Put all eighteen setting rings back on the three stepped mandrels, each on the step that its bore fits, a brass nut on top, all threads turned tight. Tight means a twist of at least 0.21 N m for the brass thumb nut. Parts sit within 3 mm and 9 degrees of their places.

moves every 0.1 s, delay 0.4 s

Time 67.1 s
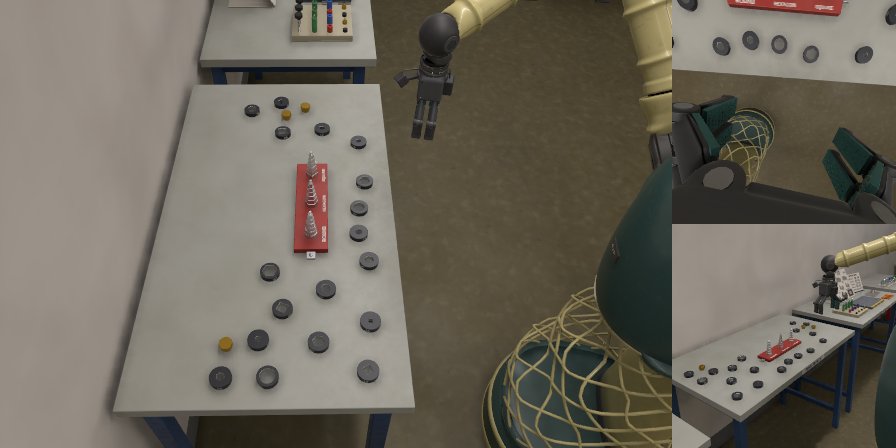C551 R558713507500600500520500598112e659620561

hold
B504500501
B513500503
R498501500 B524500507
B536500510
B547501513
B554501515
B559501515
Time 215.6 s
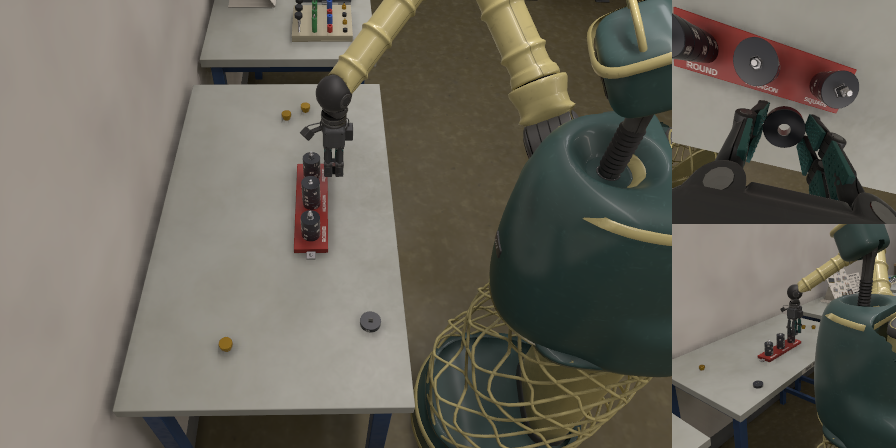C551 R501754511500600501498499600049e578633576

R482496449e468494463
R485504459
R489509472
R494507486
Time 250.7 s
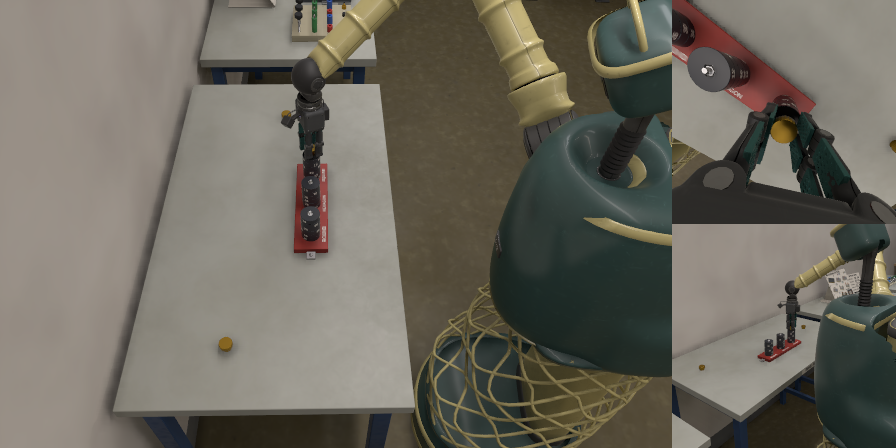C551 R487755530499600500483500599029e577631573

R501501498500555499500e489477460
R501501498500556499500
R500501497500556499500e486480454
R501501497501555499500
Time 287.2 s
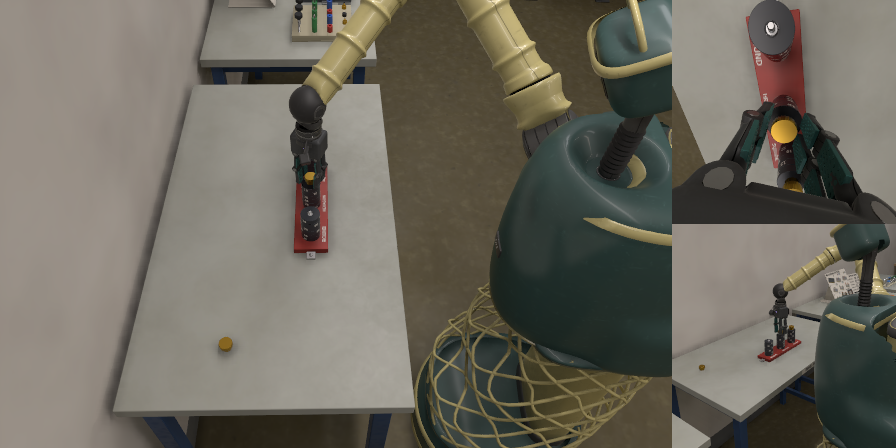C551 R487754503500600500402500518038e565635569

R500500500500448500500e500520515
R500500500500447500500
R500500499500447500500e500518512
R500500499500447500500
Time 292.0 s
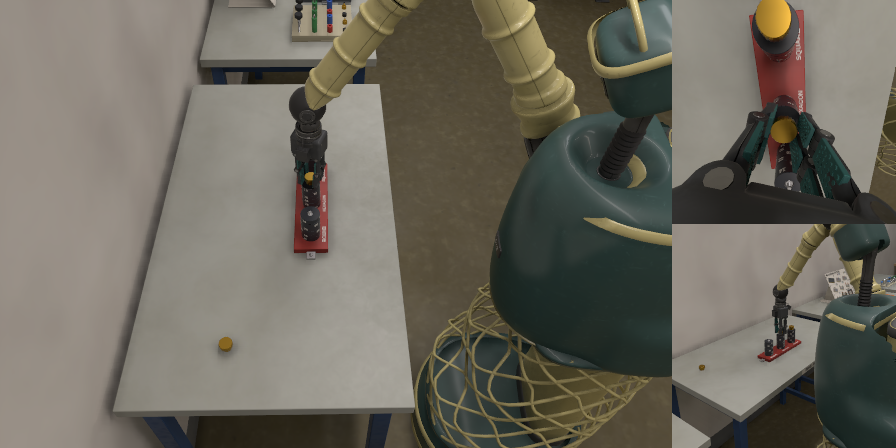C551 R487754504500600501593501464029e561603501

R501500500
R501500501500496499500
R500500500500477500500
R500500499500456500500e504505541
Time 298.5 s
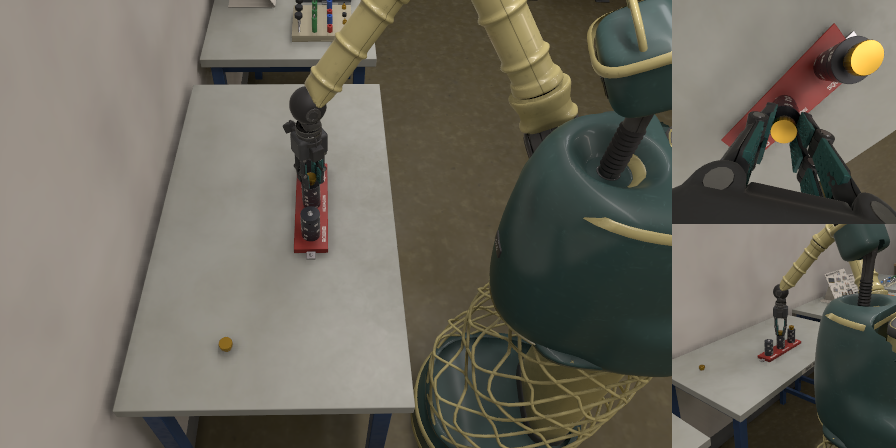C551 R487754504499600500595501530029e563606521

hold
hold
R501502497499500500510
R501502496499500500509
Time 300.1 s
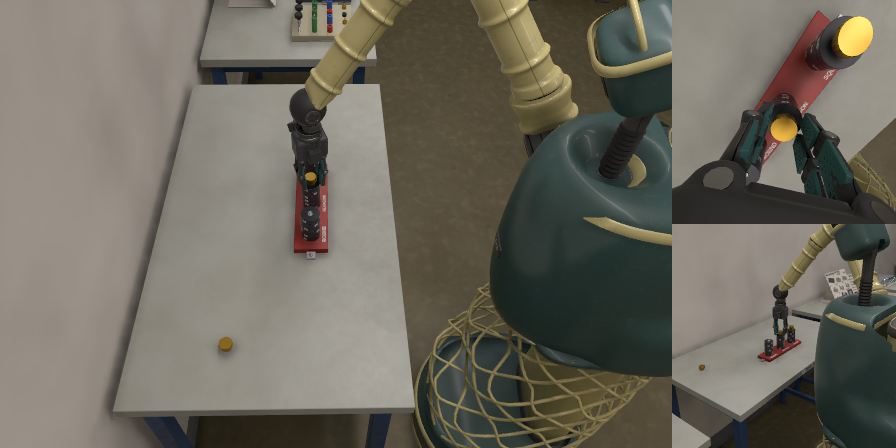C551 R487755503500600500586500551038e563608526

R500499500500445500500
R500500499500445500500e502527541
R500500500500445500500
R500500501500445500500
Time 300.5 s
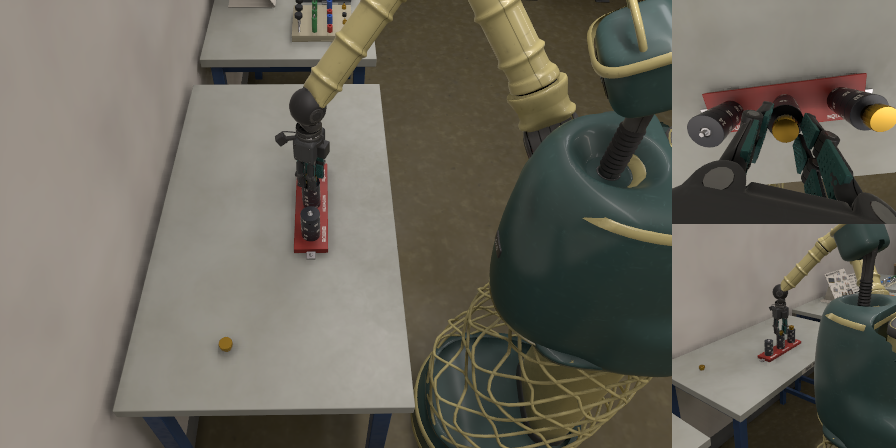C551 R487755503500600501519499598038e564617546

R500499500500445500500e501527532
R500500499500445500500
R500500500500445500500e500526525
R500500500500444500500
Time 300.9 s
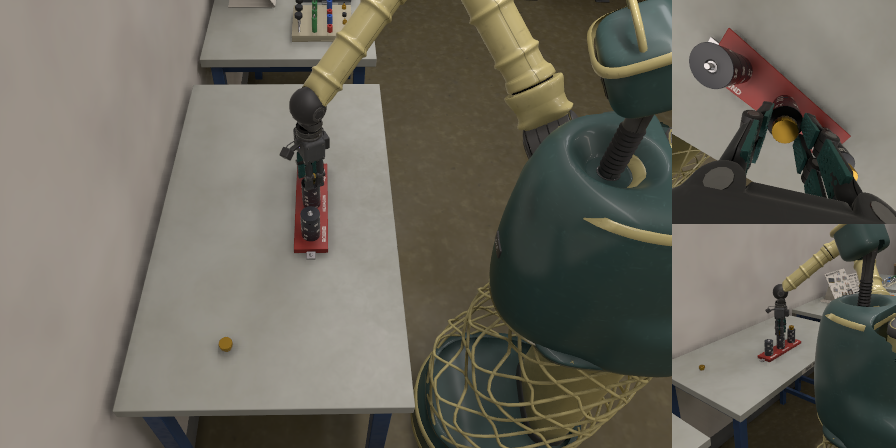C551 R487755503500600500440500580038e565628561

R501500500500444500500e500524520
R500500499500445500500
R500500500500447500500e500521516
R500500500500447500500
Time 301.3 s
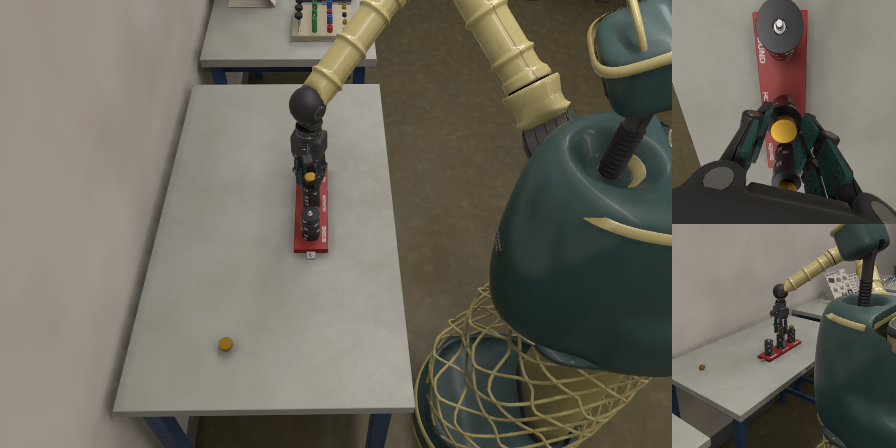C551 R487755503500600500400500510038e565639573

R501500500500447500500e500519513
R500500500500447500500
R500500499500447500500e500517511
R500500499500447500500
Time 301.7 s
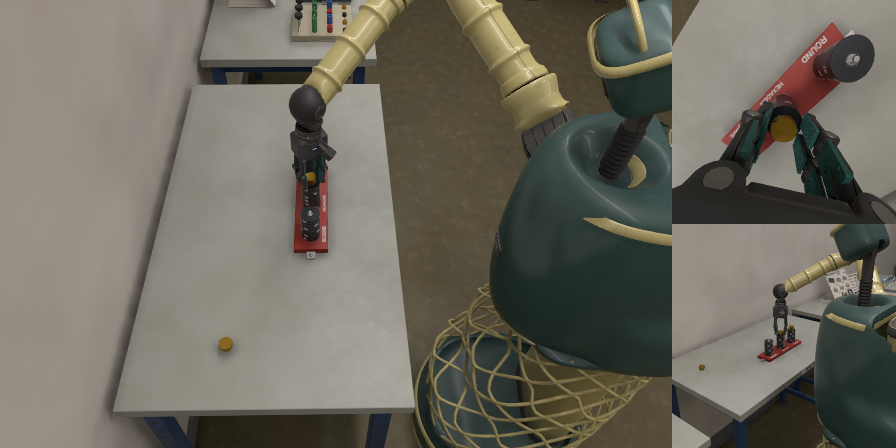C551 R487755503500600500425500434038e565648579

R500500500500447500500e500516509
R500500500500456500500
R500500500500476501500
hold
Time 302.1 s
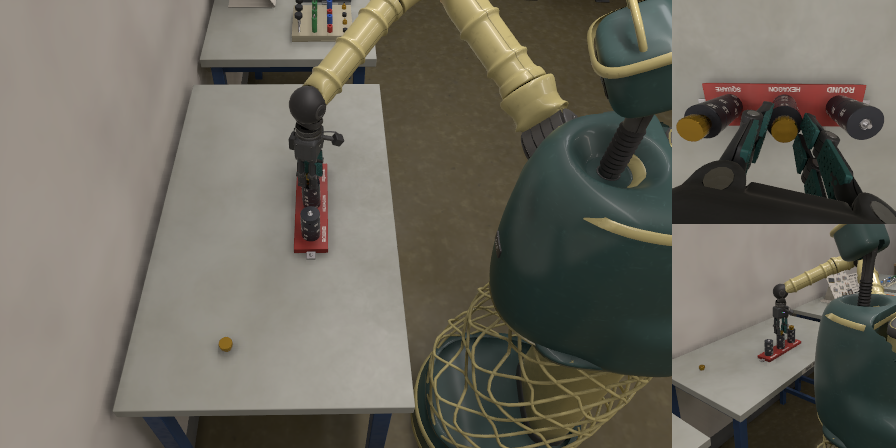C551 R487755503500600500494500400038e565655584

hold
hold
R500500499500500499481
hold
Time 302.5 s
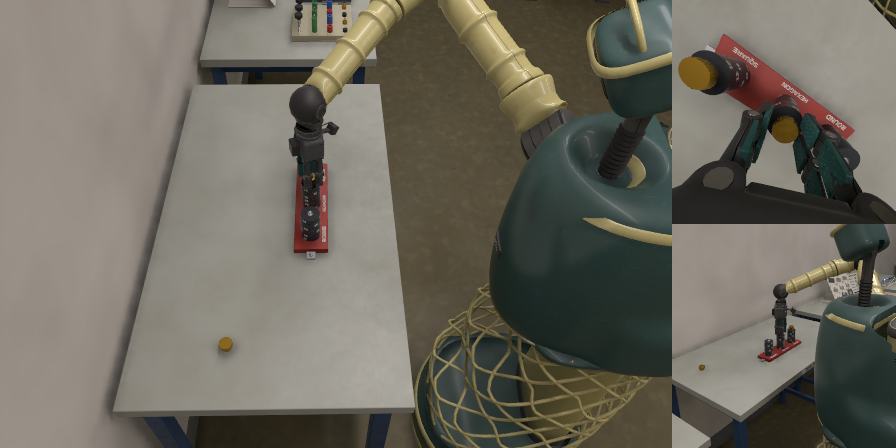C551 R487755503500600500535500406038e565658586

R500500499500500500500
hold
hold
hold
hold
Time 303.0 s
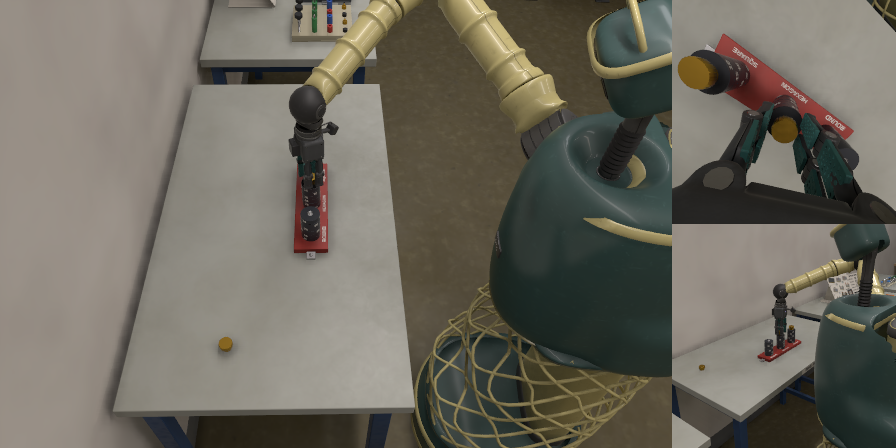C551 R487755503500600500535500406038e565658585

hold
R500499500500508500500
R500499500500529500500e500494497
R500499500500546500500
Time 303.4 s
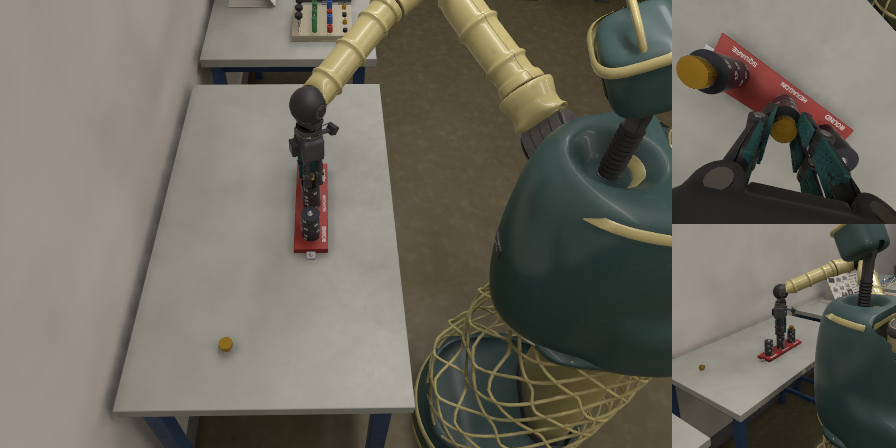C551 R487755503500600500535500406029e565658585

R500499500500552500500
R500500500500553500500e501486492
R500500500500553500500
R500500500500553500500
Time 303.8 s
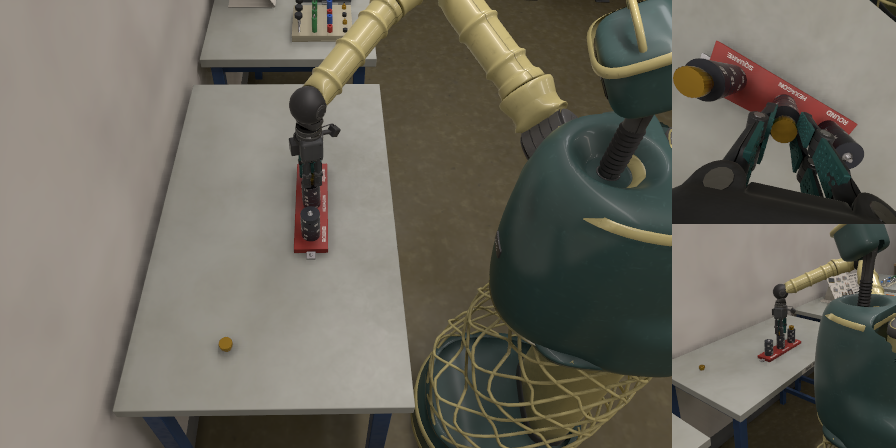C551 R487755503500600500507500400029e565655584

R500500500500553500500e501483489
R500500500500553500500
R500500500500553500500e500481486
R500500499500553500500
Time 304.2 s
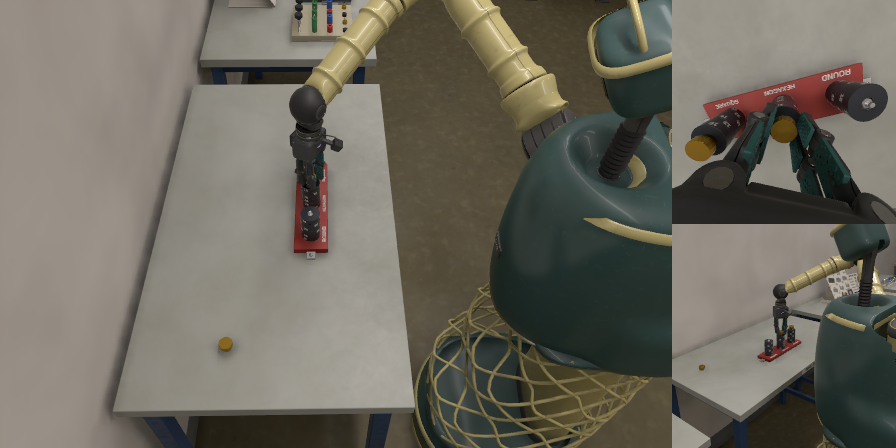C551 R487755503500600500434500425029e565648580

R500500499500554500500e500478481
R501500499500555499500
R501500499500556499500e499475476
R501500499500556499500
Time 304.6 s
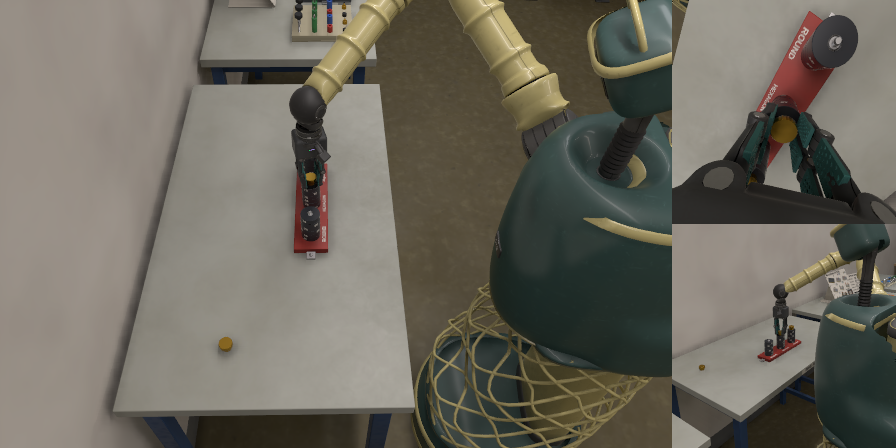C551 R487755503500600500400500494029e565640574

R501500499500555499500e499474471
R501500498500556499500
R501500498500556499500e497475465
R501500498500555499500
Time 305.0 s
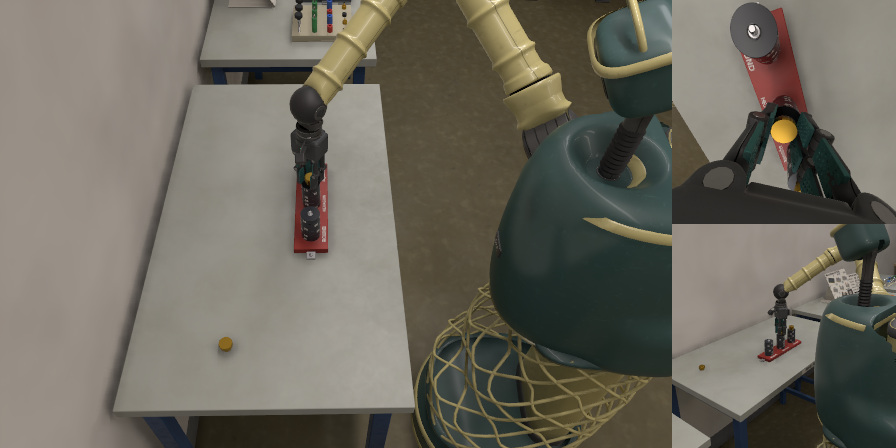C551 R487755503499600500428500570029e565630564

R501501498500555499500e496476458
R501501497500556499500
R501501497500556499500e496479453
R501501497500556499500
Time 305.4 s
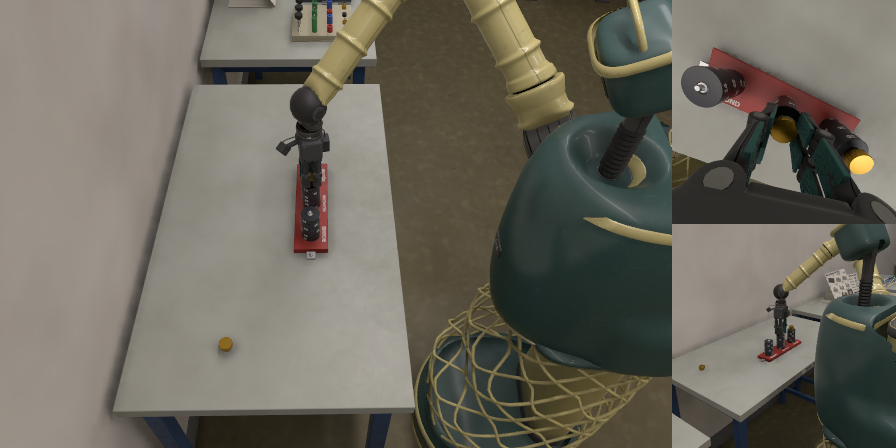C551 R487755503499600500503500600029e565619550

R501501497500557499500e495484451
R501501497500557499500
R501501497500556499500e494489451
R501502497500555499500
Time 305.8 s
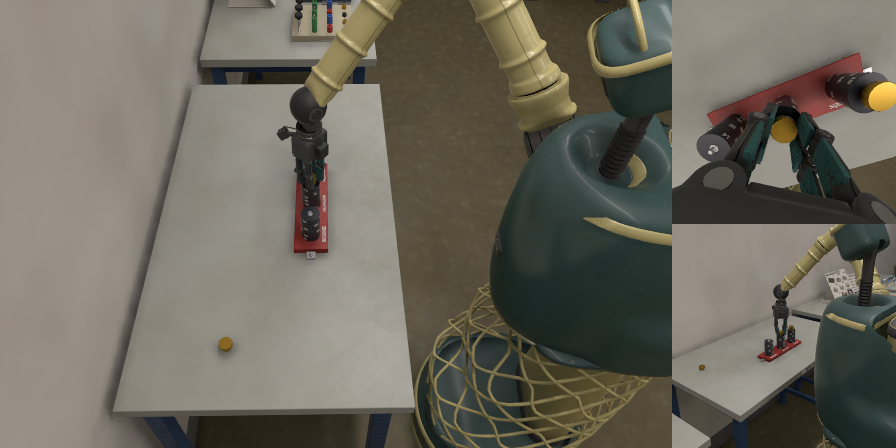C551 R487755503499600500576501565029e564609530

R501502497500538499500
R501501497501516499500
R502501497500504499500
hold
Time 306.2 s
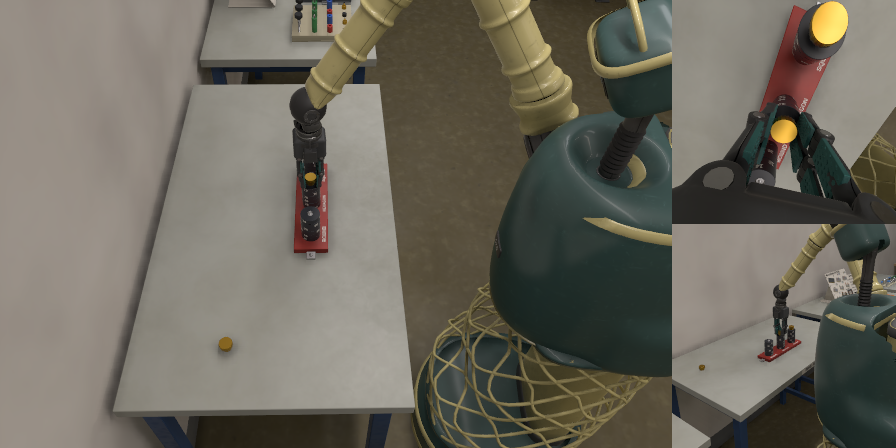C551 R487755504499600500599501488029e562604510

R502501497499500500521
hold
hold
hold
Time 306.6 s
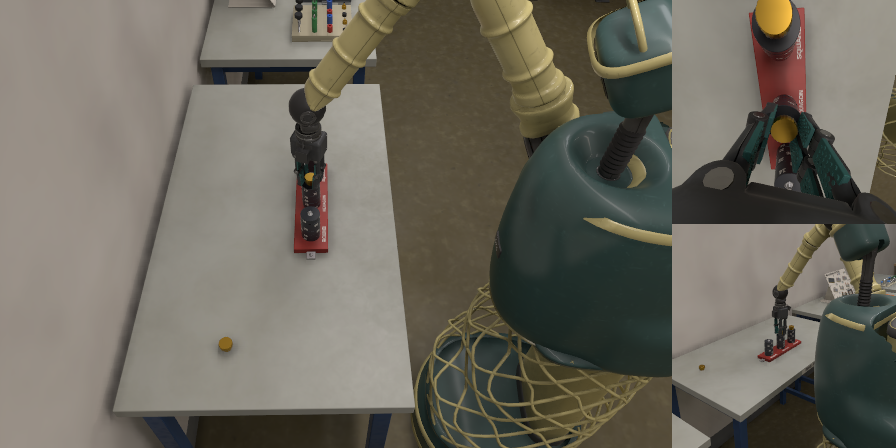C551 R487755503500600501594501465029e561604506

hold
R499491498500494500500e505498507
R497480493500486500500e512494511
R492476481500481500500e510495506
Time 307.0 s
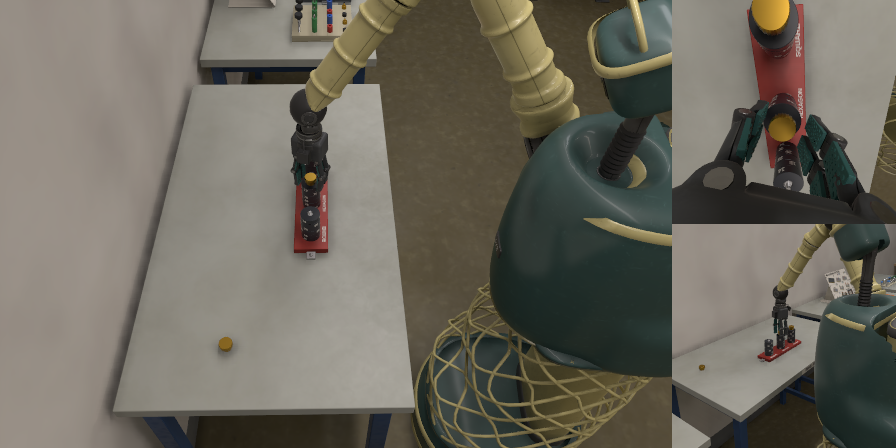C551 R487755503500600500594500465050e561604506

R486481466500479500500e501500498
R480490455500478500500e490505493
R479499451500478500500e482509490
R479504451500478500500e477513488
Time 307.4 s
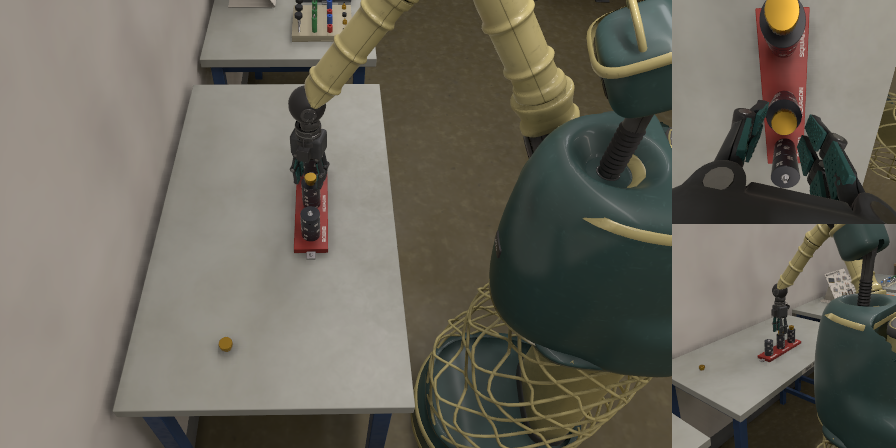C551 R486750501500600500597500478050e564602509

R480507451500478500500e476515488
R480510451499478500500
R480511451499479500500
R480512452499479500500
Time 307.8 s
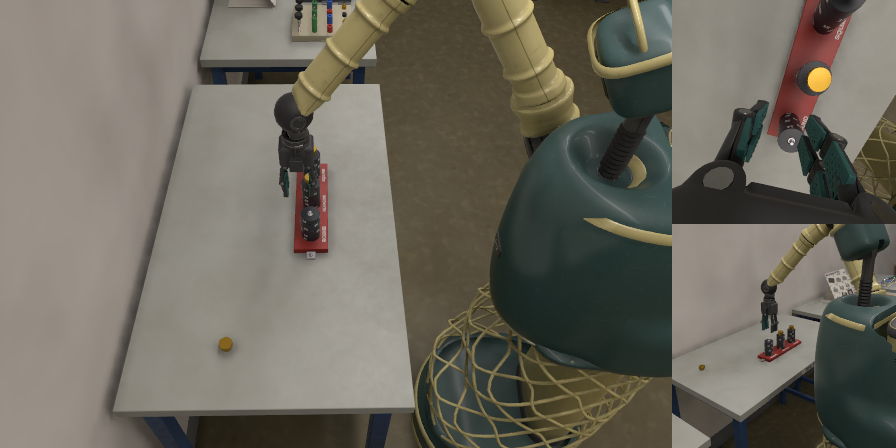C551 R478747482500600501599500510050e558605504

R480512452499478501500e474522486
R479512452499478501500e474523487
R480511452499479501500e474524484
R480511452499478501500e475525482
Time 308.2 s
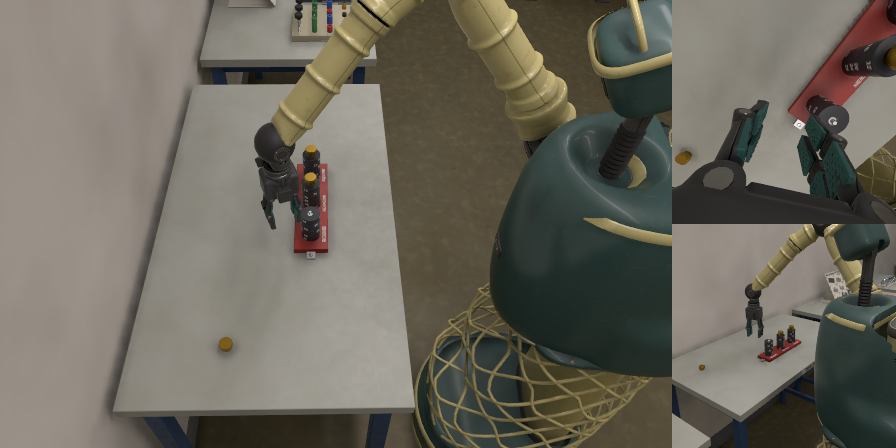C551 R469751461501600501591499542050e547613497

R480512452499478500500e475527481
R480512452499479500500e475529480
R479512452500479501500e476530480
R480512452500478501500e478531478
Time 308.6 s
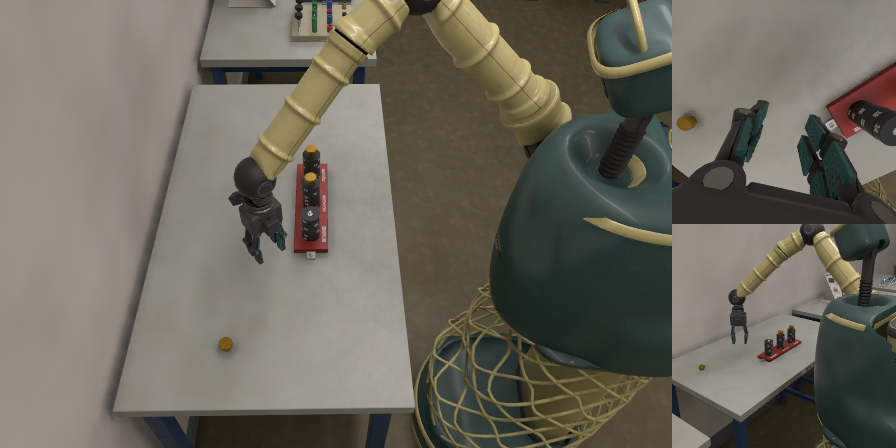C551 R460756440500600500572499569050e535624490

R480512453499478501500e479532477
R480513453499478501500e480534475
R480515454499478501500e481536474
R484518464499479501500e484533480
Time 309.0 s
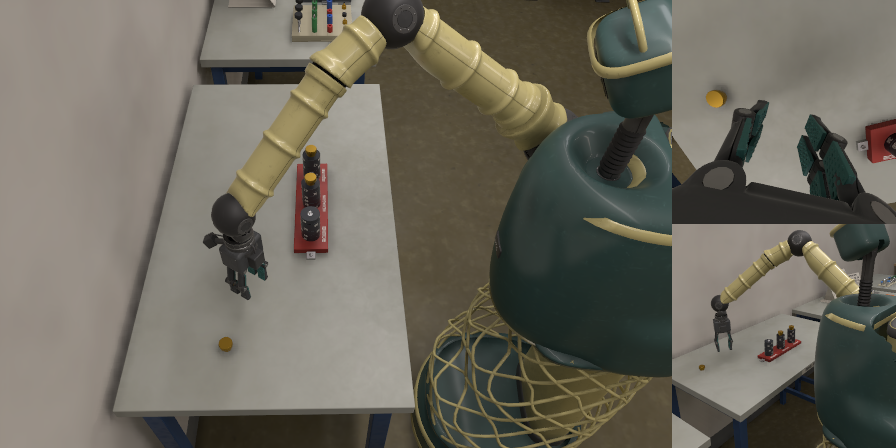C551 R451761419501600501546499589050e525637480

R490519477500479501500e487528489
R495513489500486501500e492517496
R498505497499495501500e497506499
hold
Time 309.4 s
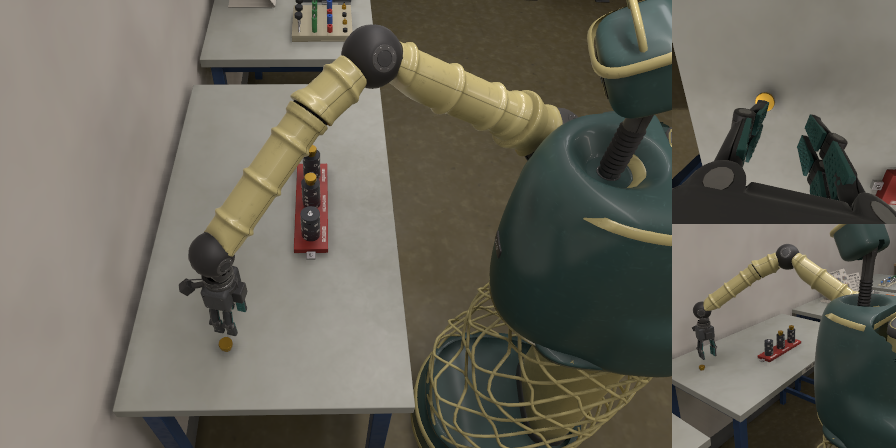C551 R442767399501600500515500599050e517652470

R501500500
R500500500500500500500
hold
R500504501
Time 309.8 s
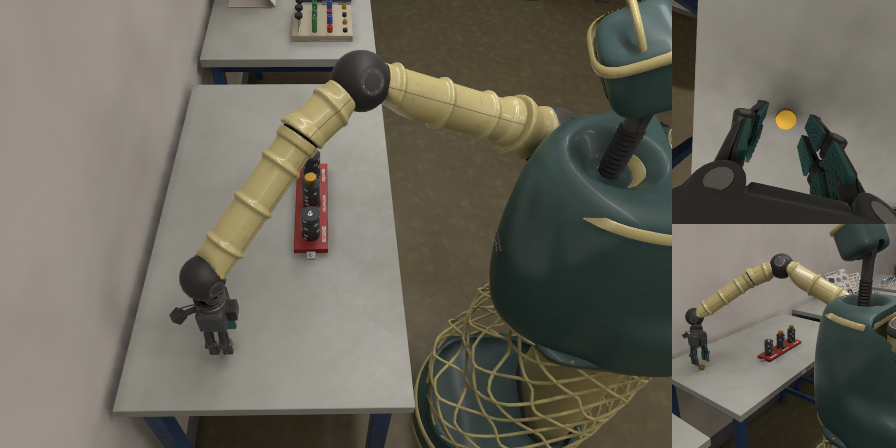C551 R440771395500600500498500600050e515656469

R500514502
R500522503
R500523502
R500517500
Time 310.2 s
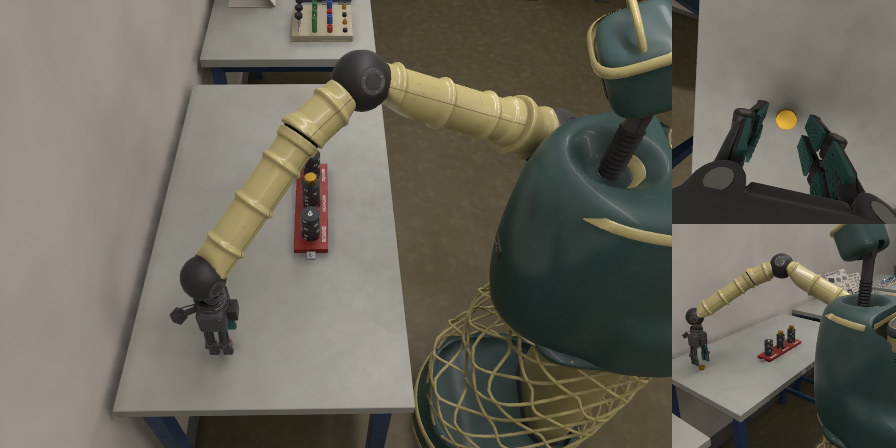C551 R440771395500600500498500600050e515657469

hold
hold
hold
hold
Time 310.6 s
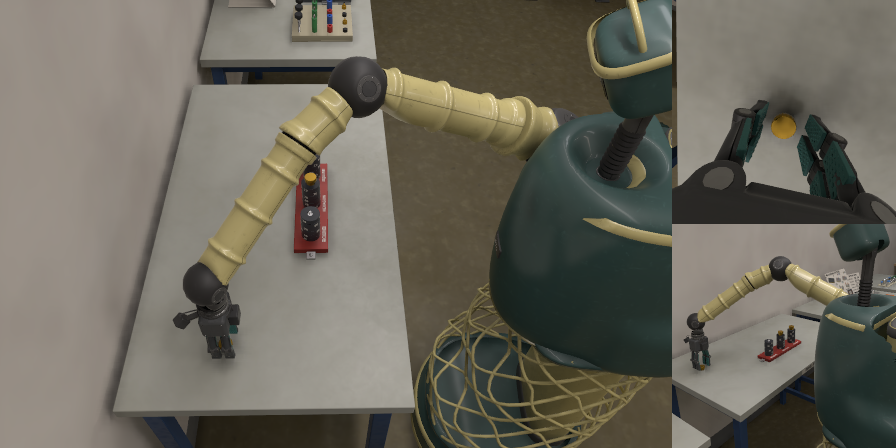C551 R440780396500600500498500600050e513661468

R500500500
hold
R501501501
hold
hold
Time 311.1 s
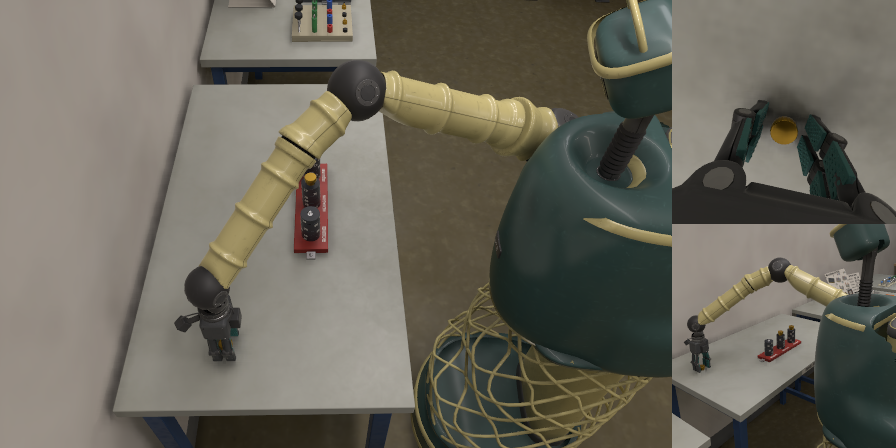C551 R440781396500600500498500600050e513661468

hold
R500500500500500500460
R500500500500500500460
R500500500500500500460
R500499500500500500468
hold
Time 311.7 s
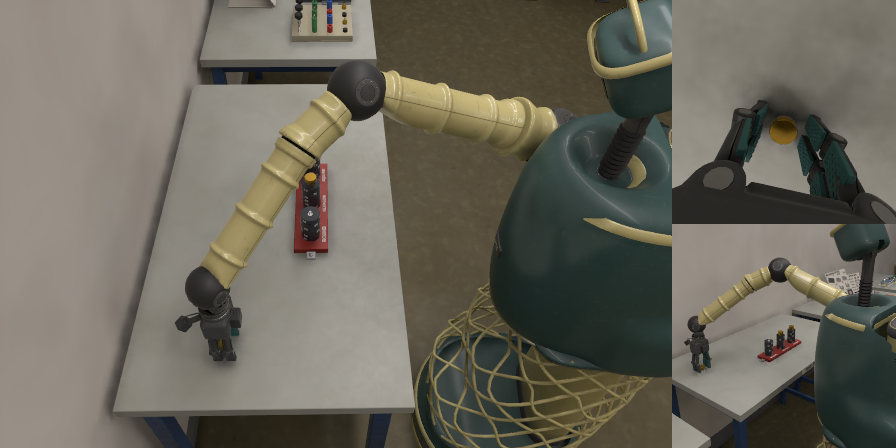C551 R440781396500600500498500600050e513661468

hold
R501496501500497500500
R503486505500490500500
R507476513500479500500e503485525
R515471526500465500500e504481542
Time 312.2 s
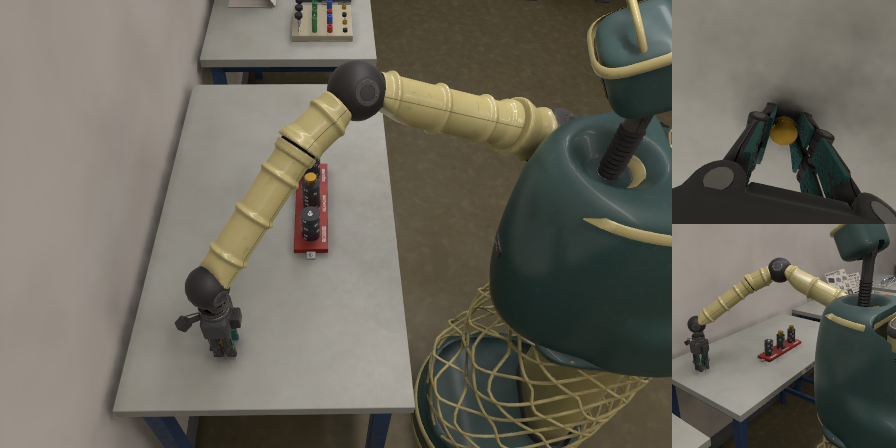C551 R440781396500600500498500600029e513661468

R521472536500456500500e506480554
R523476541500452500500e508483560
R524479542500451500500e508488560
R525481543500451500500e510492561
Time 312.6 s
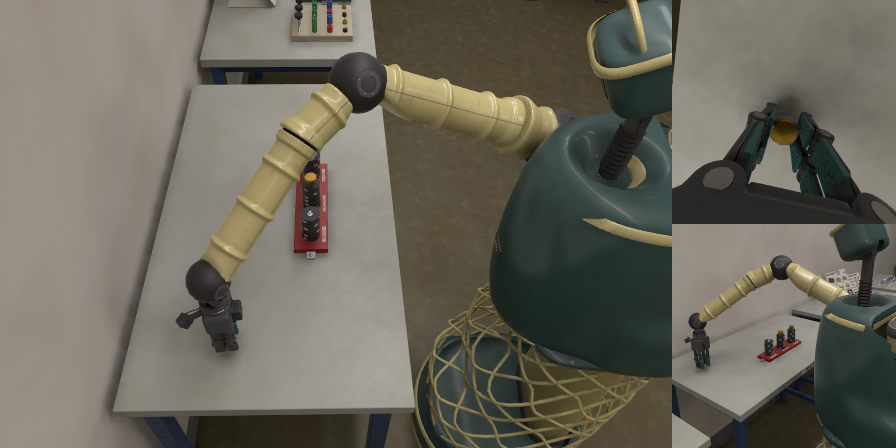C551 R442775400500600500475500597029e514655478

R525481544500452499500e512495561
R525481545501451499500e514498560
R525481544501451500500e516500559
R525481543501451500500e519502558
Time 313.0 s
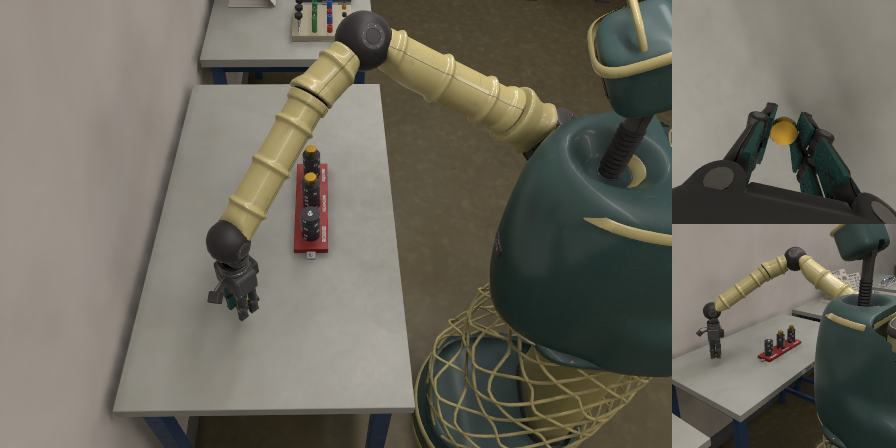C551 R453765417499600500418499557029e518649504

R525481544501451500500e521504557
R525481544501452499500e523506556
R525481544501452499500e525508555
R525482543501451499500e527510553
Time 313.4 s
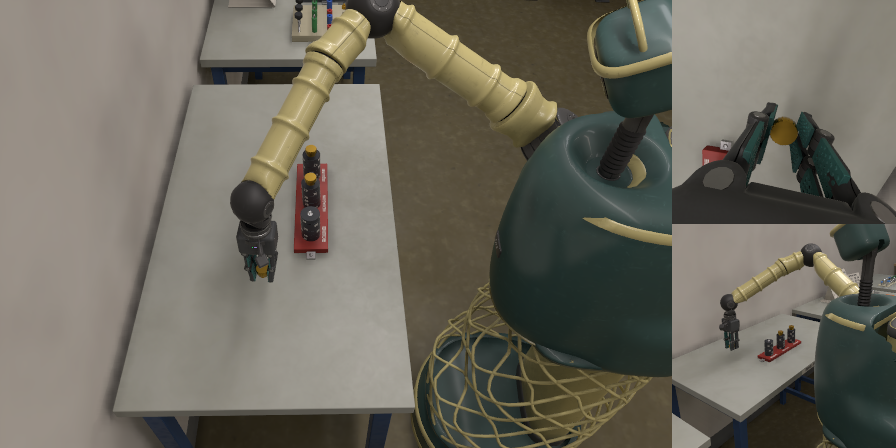C551 R464757436499600500401499487029e526648530

R526482543500451499500e529511551
R525482544501451500500e531512550
R523485541501451500500e529515545
R519494532501451499500e522517535
